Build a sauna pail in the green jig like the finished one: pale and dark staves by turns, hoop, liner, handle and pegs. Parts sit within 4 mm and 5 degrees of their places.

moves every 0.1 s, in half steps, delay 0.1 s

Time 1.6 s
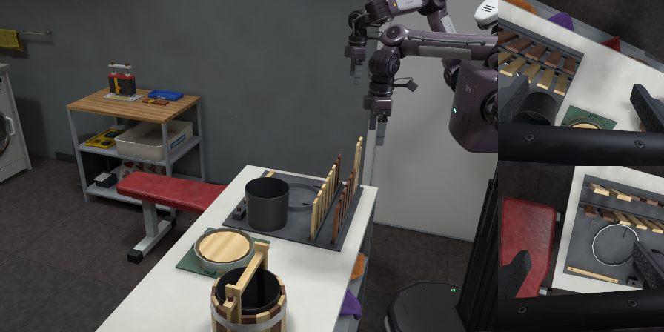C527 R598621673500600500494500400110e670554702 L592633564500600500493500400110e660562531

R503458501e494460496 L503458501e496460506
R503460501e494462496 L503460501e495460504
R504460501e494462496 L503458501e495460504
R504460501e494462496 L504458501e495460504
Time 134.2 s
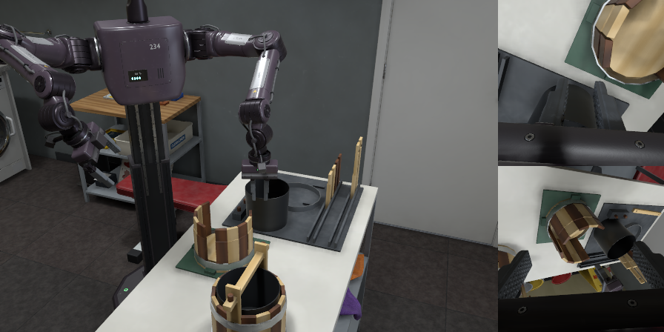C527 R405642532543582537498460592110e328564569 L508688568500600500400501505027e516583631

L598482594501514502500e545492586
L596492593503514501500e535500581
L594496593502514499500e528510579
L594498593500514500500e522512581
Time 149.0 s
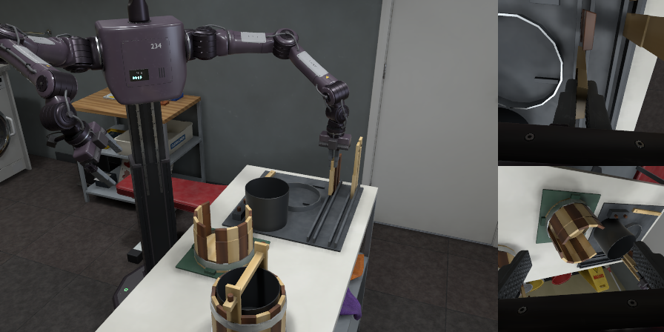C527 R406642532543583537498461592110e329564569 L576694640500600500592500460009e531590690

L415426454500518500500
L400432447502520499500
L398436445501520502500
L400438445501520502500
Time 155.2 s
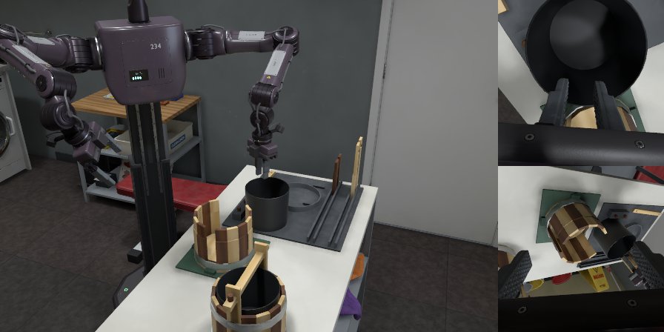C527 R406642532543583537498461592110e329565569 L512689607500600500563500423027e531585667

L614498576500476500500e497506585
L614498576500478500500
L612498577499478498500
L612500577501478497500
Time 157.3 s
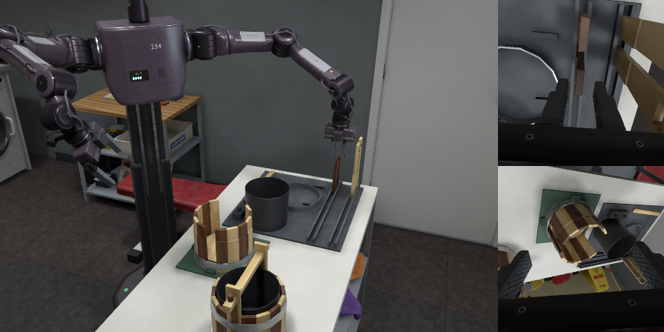C527 R406642532543583537498461592110e329565569 L584696654499600500592500462027e530591693

hold
hold
L496502501
L497522503
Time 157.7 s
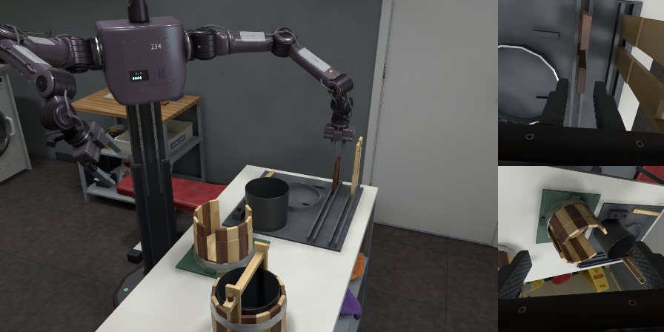C527 R406642532543583537498461592110e329565569 L584696654499600500592500462027e530591693

L497542503499500498473
L496546501
L496540501
L496522501500500500500
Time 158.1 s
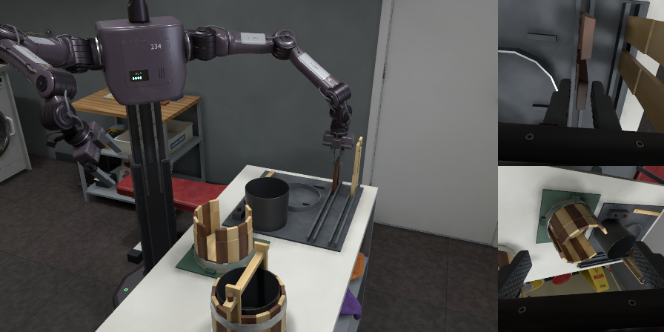C527 R406642532543583537498461592110e329565569 L584706654500600500592500462010e531593689

L496506501
hold
hold
hold
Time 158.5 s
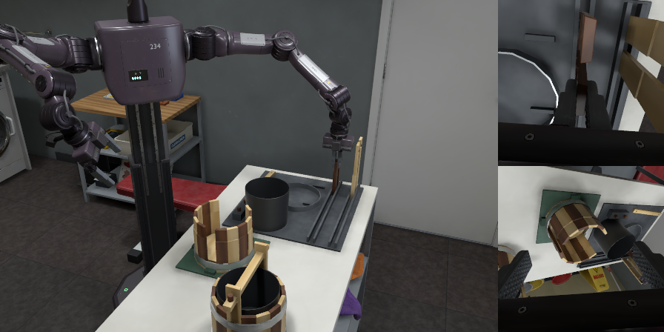C527 R405642532543583537498461592110e329565569 L584706654500600499593500462009e531594688

hold
hold
L497482503
L494458500
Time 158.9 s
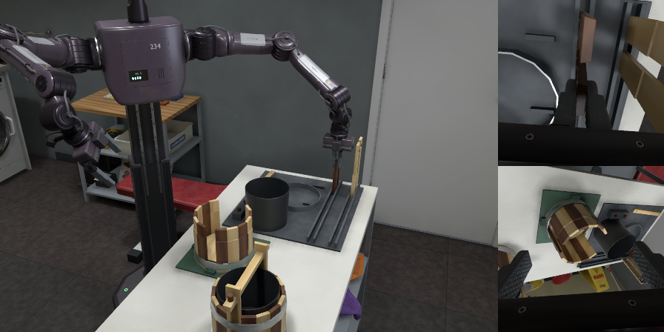C527 R406642532543583537498461592110e329565569 L584706654500600500592500462009e531594688

L485430488500504500500
L472412473500510500500
L450416443500518500500
L428430416500528500500
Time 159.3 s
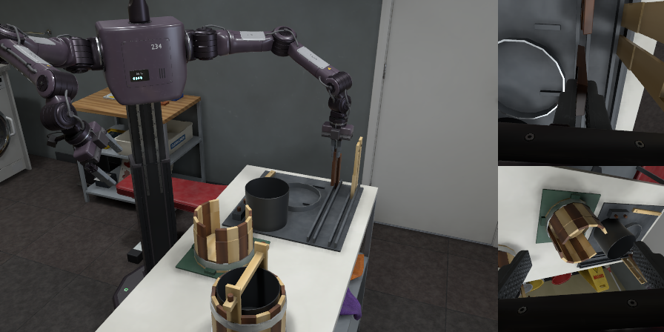C527 R406642532543583537498461592110e329565569 L580691650500600499590500457009e530591695

L419438402502532499500
L419442400501532502500
L419444400501532502500
L417446403500532500500
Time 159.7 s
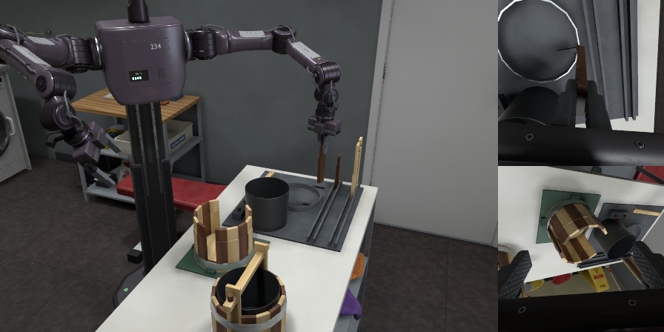C527 R406642532543583537498460592110e329565569 L563678628500600500578500437009e530589693

Re508500497 L407450410500532500500e507478439
L398456416500534500500e504468436
L390464422498534501500e500466430
L383476431501534502500e496462432
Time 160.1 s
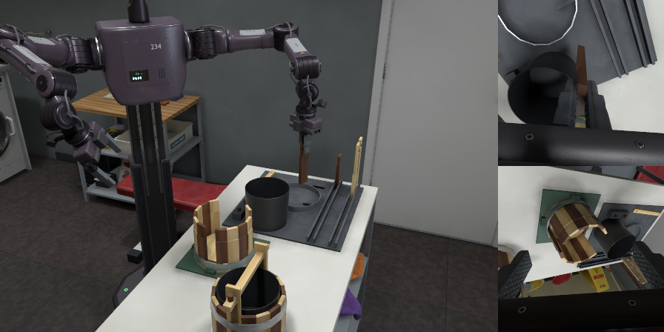C527 R406642532543583537498461592110e329565569 L543668608501600500559500419009e532584681

L375488440501536502500e492464425
L373494447500536500500e488468426
L371502452498534501500
L369506455498534501500
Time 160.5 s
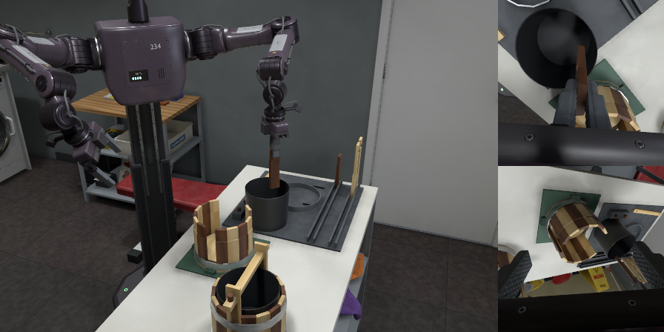C527 R406642532543583537498461592110e329565569 L512666594501600500533500405009e529576663

L371516454501534502500
L376532455501534502500e462500397
L389558459498530501500e457514401
L407580466498526501500e455534409
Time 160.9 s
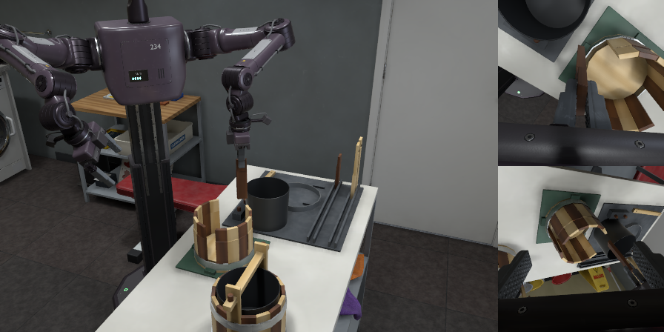C527 R405642532543583537498461592110e329564569 L485674584501600500508500400009e522576641

L441596481500516500500e465556433
L475598494
L493574498498500501500
L500544500
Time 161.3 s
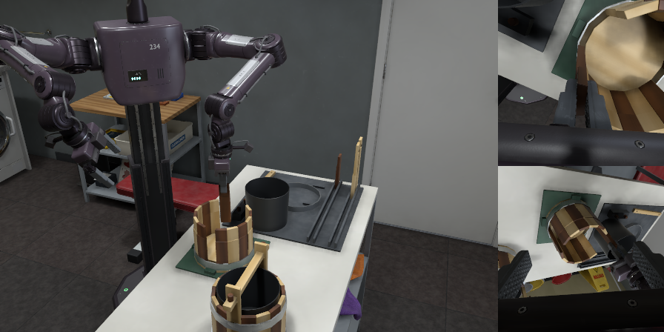C527 R405642532543582537498460592110e328564569 L476693580500600501500501400009e516587631

L501518502
hold
hold
hold
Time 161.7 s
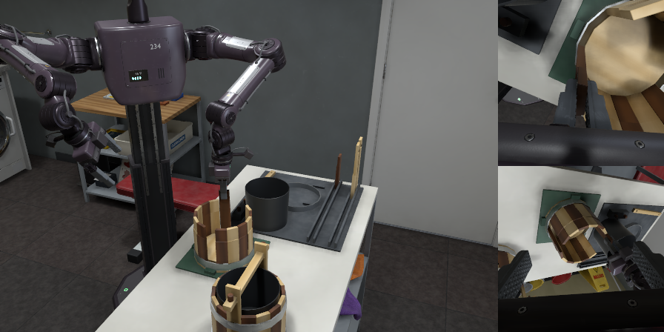C527 R405642532543582537498461592110e328564569 L476696580500600500501500400009e516589631

L501500502
L501502502
L499504503
L496510501
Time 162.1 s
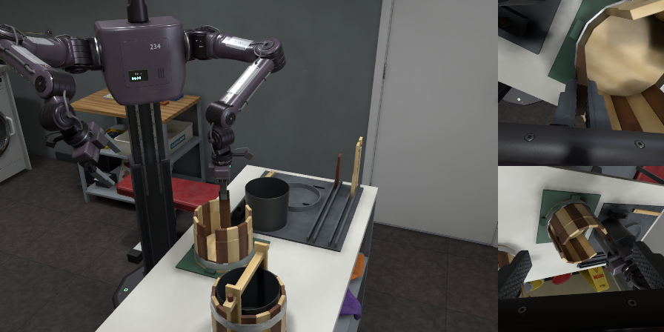C527 R405642532543582537498460592110e328564569 L476696580500600500501500400009e516589631

L499516503
L501520502
L501526502
L499526503
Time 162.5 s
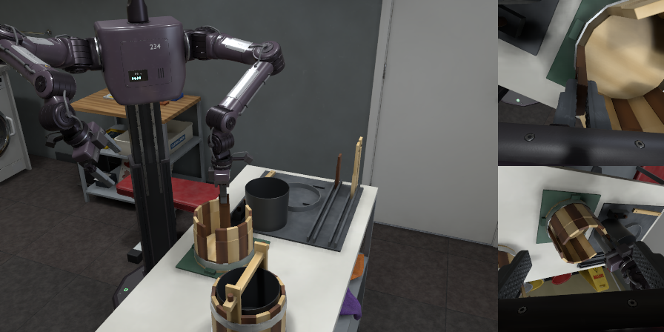C527 R405642532543582537498461592110e328564569 L476700580500600500501500400009e515591630

L499522503
L501514504
L501506504
hold
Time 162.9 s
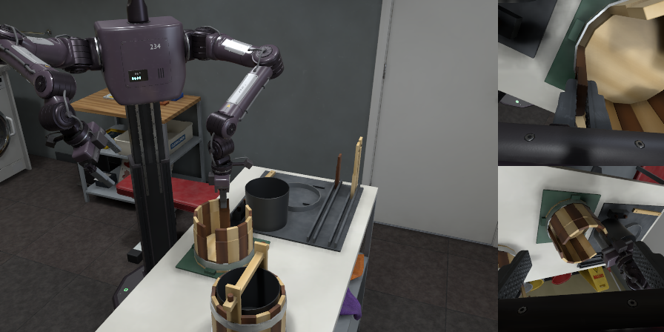C527 R405642532543582537498461592110e328564569 L476704580500600500501500400009e514594629

hold
hold
L501504502500500500518
hold
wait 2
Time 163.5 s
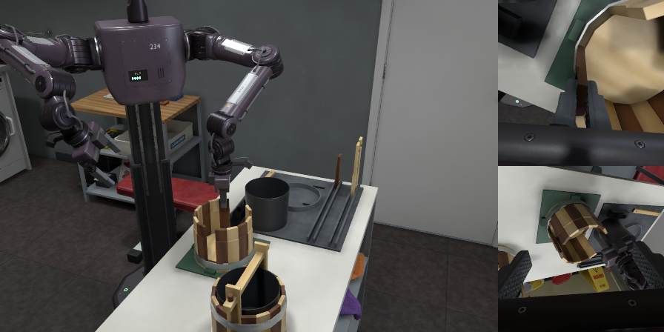C527 R405642532543582537498461592110e329564569 L476704580500600500501500400011e514594629

hold
hold
L499486504
L501468504
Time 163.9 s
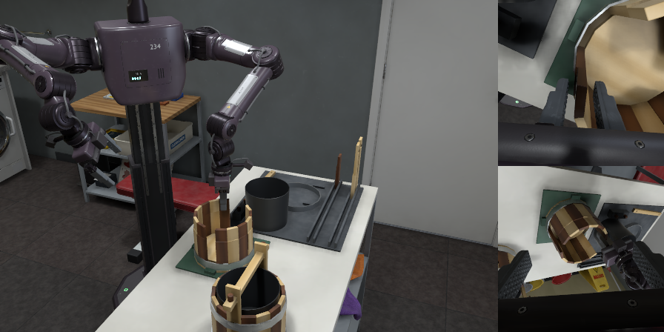C527 R405642532543582537498460592110e328564569 L476704580500600500501500400027e514594629

L509454508500498500500
L521446518500494500500
L544448538500486500500e535466548
L575460562500478500500
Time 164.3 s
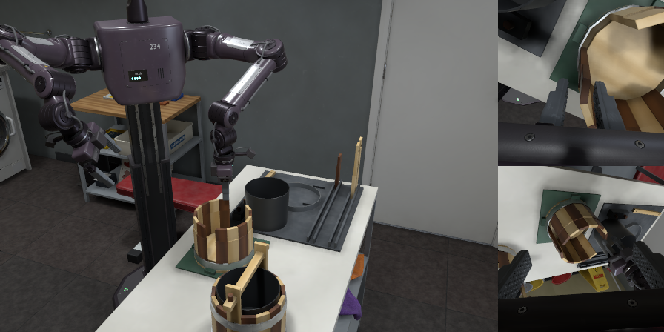C527 R405642532543582537498460592110e328564569 L479694582500600500504500400027e517590633

L597476577500472500500
L603486582501470502500
L603492582501470502500
L600496581500470500500
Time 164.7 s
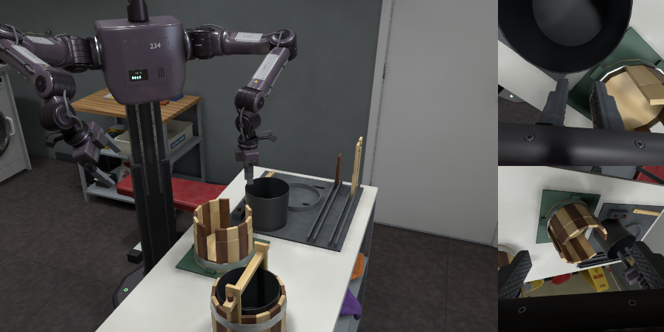C527 R406642532543582537498460592110e328564569 L500689598500600500525500403027e528586654

L600498581501470497500
L600498579502470499500
L600498579500470500500
L600498581499470498500
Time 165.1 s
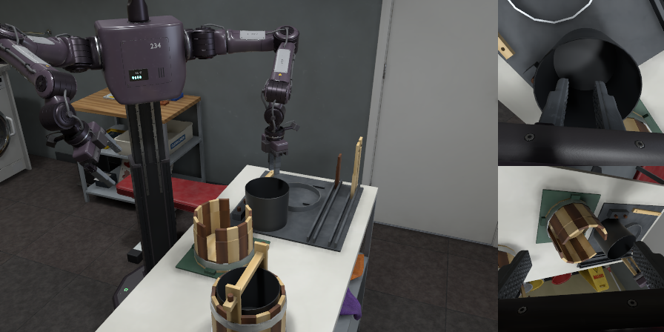C527 R406642532543582537498460592110e329564569 L522689615499600500547500412027e532587679

L600498581499468498500
L598498581500468500500
L598500579502470499500
L599498577502470499500
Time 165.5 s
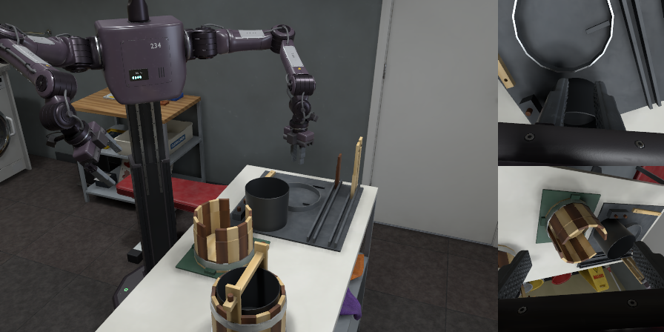C527 R406642533543583537498461592110e329564569 L548689635500600500568500427027e528590700

L600498579500470500500e489508525
L598500579499470498500e492508515
L598502579501470497500e499504503
L598504579499470498500
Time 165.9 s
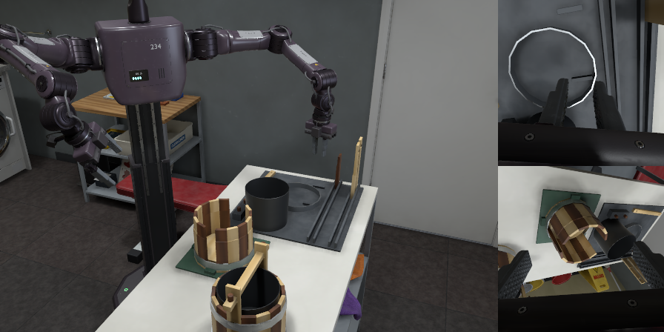C527 R406642532543583537498461592110e329565569 L568690650500600500582500443027e527591705

L590510574500472500500
L577514561502476499500
L554518541501484497500
L526520521499492498500
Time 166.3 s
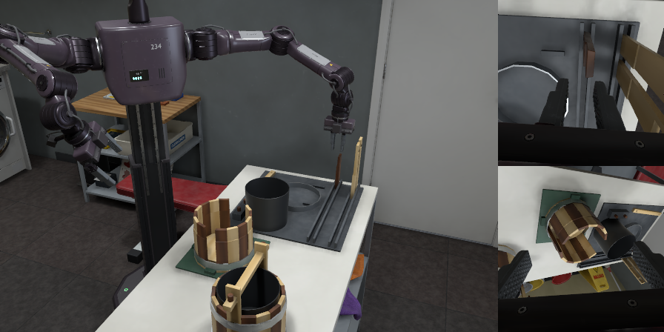C527 R406642532543583536498461592110e329565569 L588693666499600500592501461027e529591699

L506516511
hold
hold
L496498501
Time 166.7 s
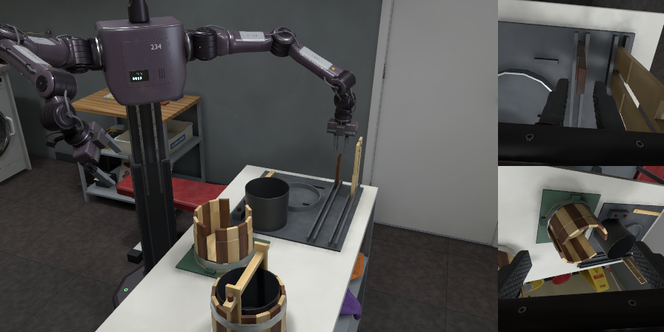C527 R406642532543583537498461592110e329565569 L589696667500600500592500462027e529591697

hold
L498512501
L498534501
L498546501500500500473
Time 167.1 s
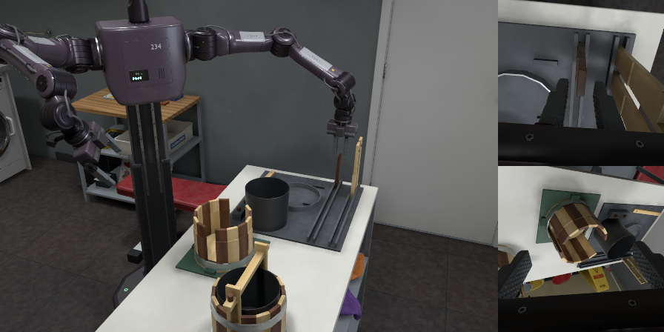C527 R406642532543583537498461592110e329565569 L589698667500600500592500462027e529592697

L498544501
L496532501
hold
L496500501
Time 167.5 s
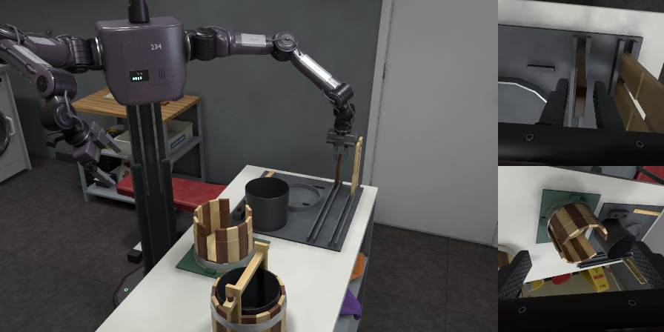C527 R406642532543583537498460592110e329565569 L589707667499600500592501462020e531594691

hold
hold
hold
hold
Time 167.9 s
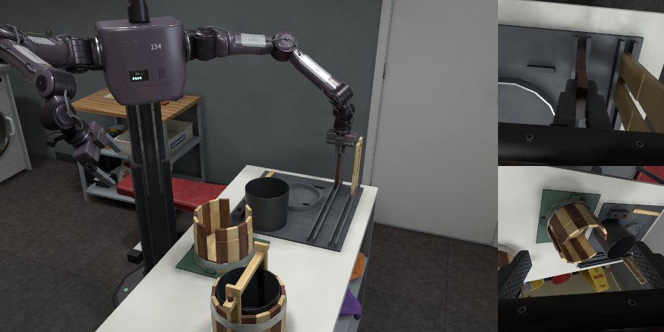C527 R406642532543583537498461592110e329565569 L589707667500600500592500462009e531594691

L496478501
L496458501
L493444498500502500500
L487440487500508500500
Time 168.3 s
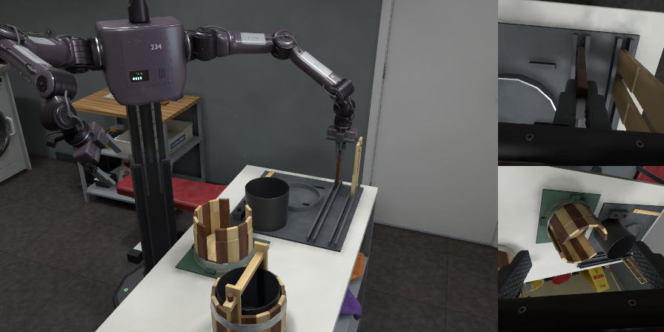C527 R406642532543583537498460592110e329565569 L589702667500600500592500461009e530593694

L469440456500520500500
L448444425502534499500
L438448407502546499500
L433452400500550500500
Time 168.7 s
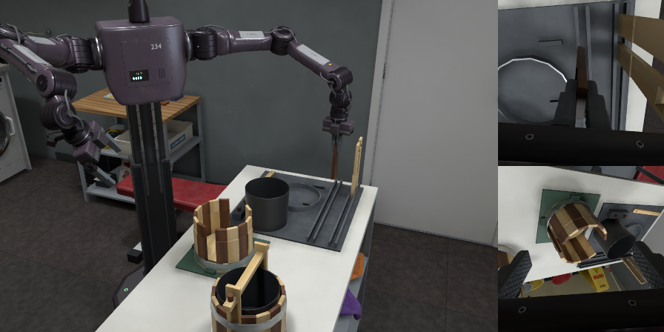C527 R406642532543583537498461592110e329565569 L580688652500600500580500440009e529590699

L431458399500550500500
L431460399500550500500
L427462400499550503500
L422462404499550503500e509484444
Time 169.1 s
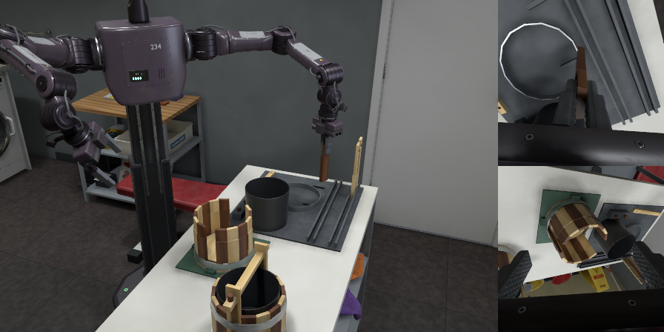C527 R406642532543583537498461592110e329565569 L565679629500600500551500414009e531589691

L417460407500552500500e508482442
L412460411500552500500e507484437
L407462417500550500500e502480436
L404460420500550500500e498460431
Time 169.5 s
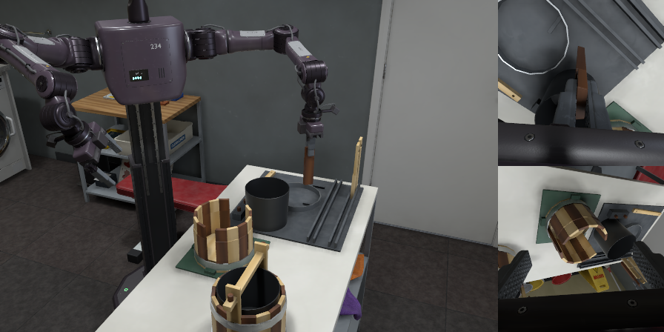C527 R406642532543583536498461592110e329565569 L546671609500600500514500401009e532585679

L402458427500552500500e494458424
L397460431500552500500e488450426
L391466437501550502500e483456423
L390464440499550503500e476454421
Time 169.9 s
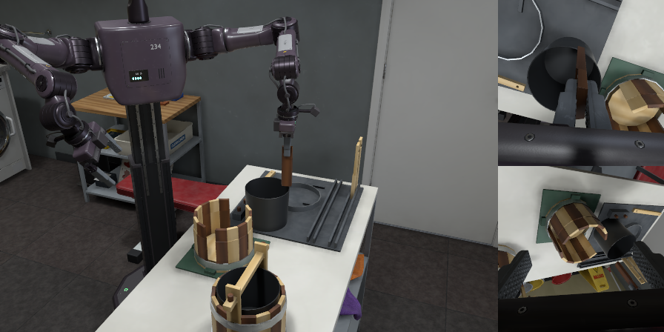C527 R406642532543583537498461592110e329565569 L527664595501600500479500402009e531577668

L388478442498550501500e471462419
L388498442500550500500e464474409
L398534447500546500500
L414568455498540501500
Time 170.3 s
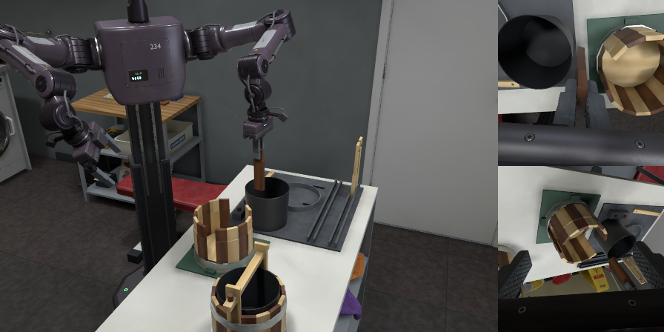C527 R405642532543583537498461592110e329565569 L502661582501600500444501417009e525569651

L440598471499528503500
L467614483499516503500
L487612492498506501500
L499596498
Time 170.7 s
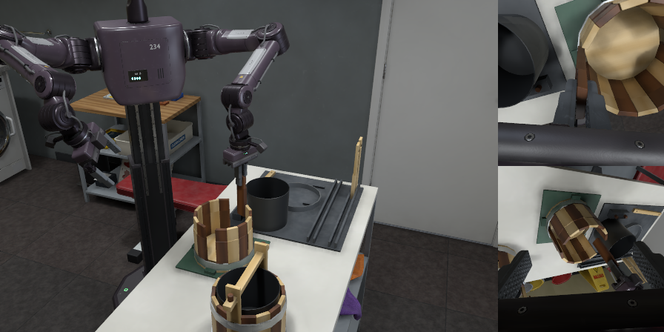C527 R405642532543582537498460592110e328564569 L490684575500600501429500429009e519577636

L504566499
L504538499
L502516499
hold
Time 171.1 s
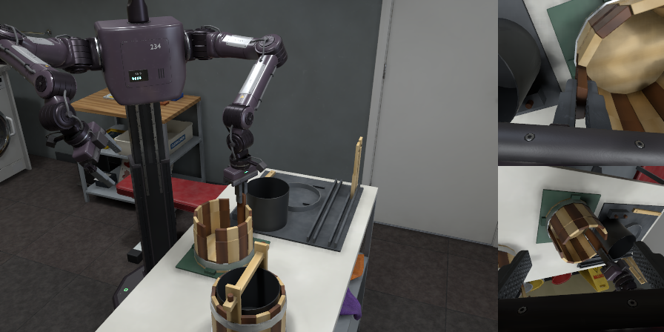C527 R406642532543583537498461592110e328564569 L491697574500600500430500429009e516586632

hold
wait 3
L503500503
hold
hold
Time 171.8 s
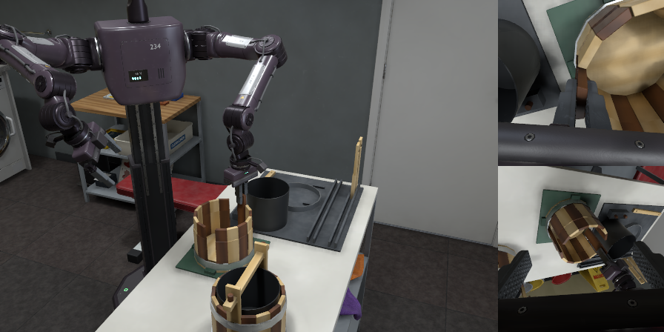C527 R405642532543582537498460592110e328564569 L491697574500600500430500429009e516586632

L501498504
hold
hold
L501502502500502500500
L500504500
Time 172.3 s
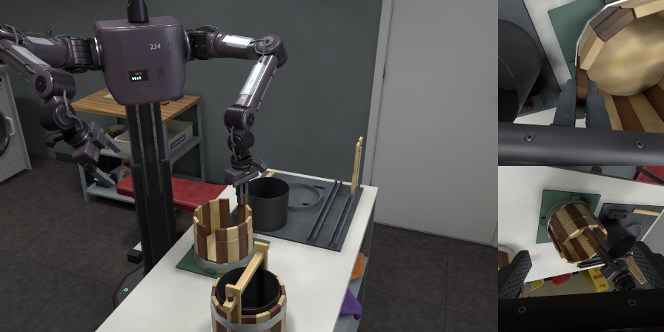C527 R405642532543582537498460592110e328564569 L492697574500600500430500429009e517586632

L500510500
L501516502
L501524504
L499528503
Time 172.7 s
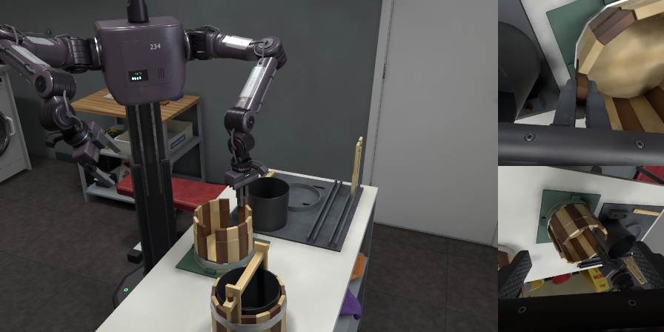C527 R405642532543582537498461592110e328564569 L492699574500600500429500429009e516588631

L499526503
L499520503
L499510503
hold
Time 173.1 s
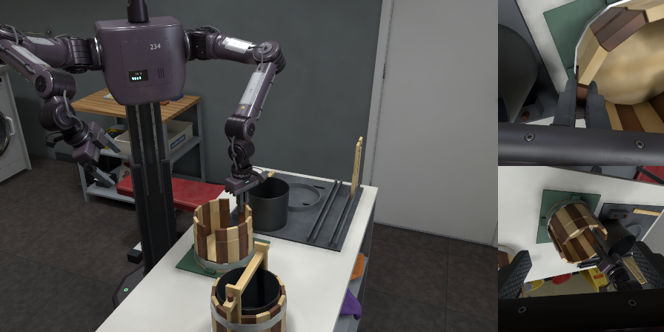C527 R405642532543582537498461592110e328564569 L492705574500600500429500429009e515591630

hold
L501504504
L501504504500500500518
hold
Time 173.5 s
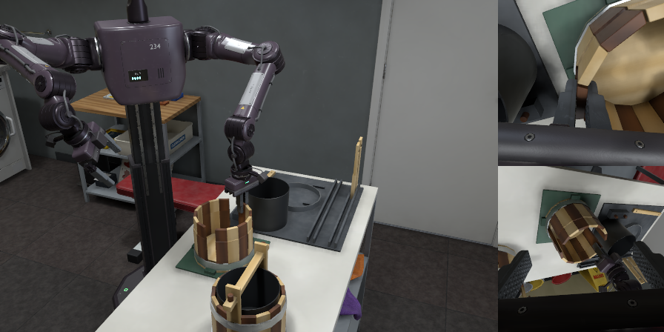C527 R405642532543582537498461592110e328564569 L492705574500600500429500429009e515591630

hold
hold
hold
hold
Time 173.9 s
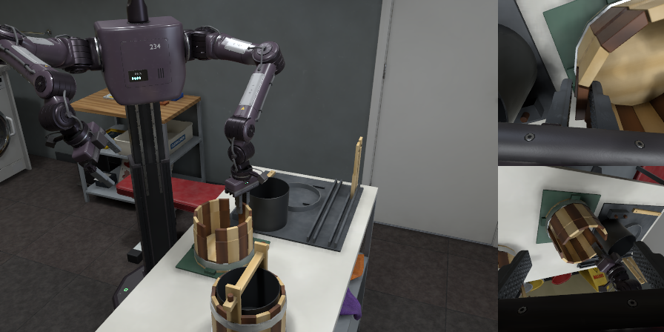C527 R405642532543582537498460592110e329565569 L492706574500600500429500429027e515592629

L499494503
L499478503
L501458502
L512430511500504500500
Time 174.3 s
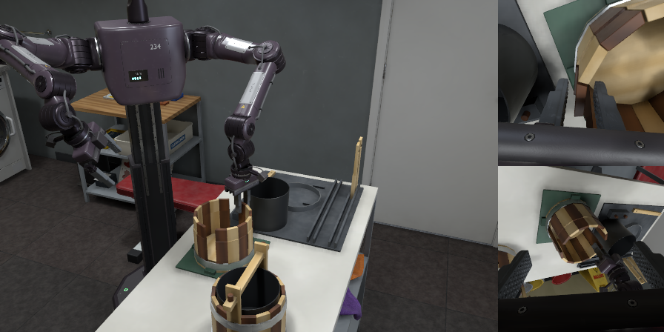C527 R405642532543582537498461592110e328564569 L492703574500600500429500429027e515591630

L531402524500508500500
L558402542500516500500e535442560
L583420559500526500500e538452578
L599442571501532502500e541482592
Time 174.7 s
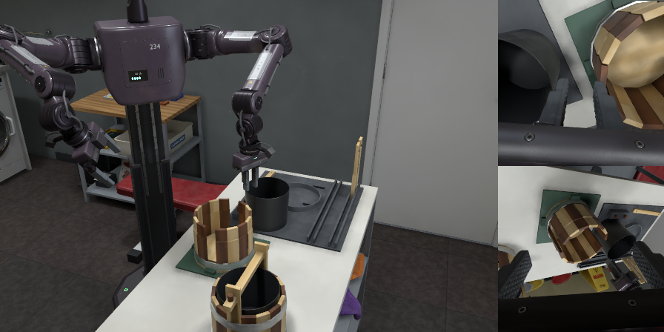C527 R405642532543582537498460592110e328564569 L501684580500600500423500436027e521580640

L607460574501532502500
L609472576502532499500
L609476576501534497500
L607480576500536500500
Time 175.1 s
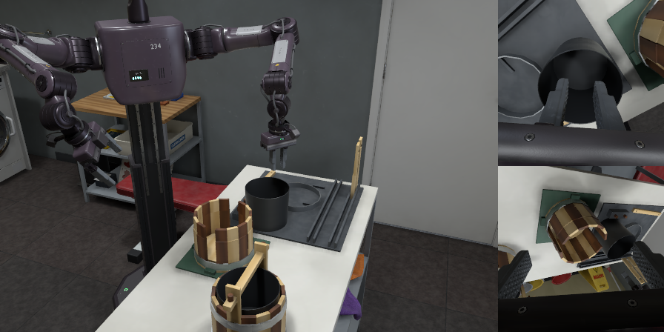C527 R406642532543583537498461592110e328564569 L525675596500600500410500457027e529577662

L607482576500536500500
L607482576501534497500
L609482576501534497500
L609482576500534500500
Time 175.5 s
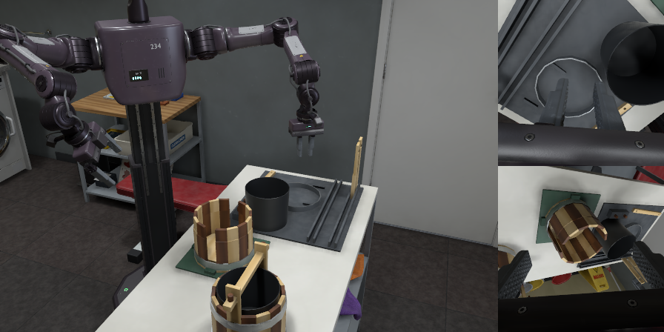C527 R406642532543583537498461592110e329564569 L549672612500600500402500482027e531579679

L607482576500536500500
L607482576501536497500
L607484574501536497500
L609488574501536497500
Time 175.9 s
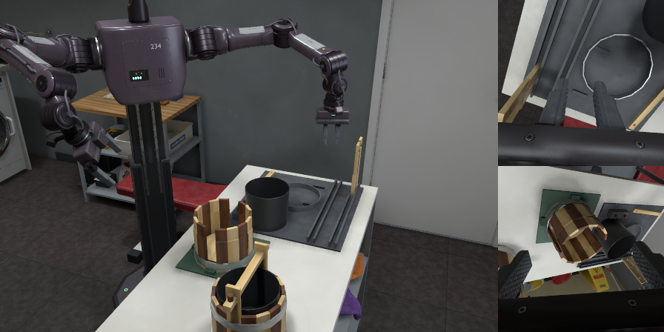C527 R406642532543583537498461592110e329564569 L574668629499600500400499509027e531582687

L607494574499534498500
L596508567500532500500
L582522557502528499500
L551528534501518497500
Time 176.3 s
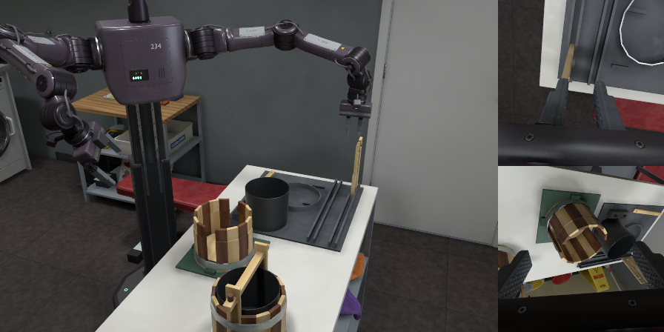C527 R406642533543583536498461592110e329564569 L597669644499600500405499532027e532581679

L519530513
L501520504499504498500
hold
hold
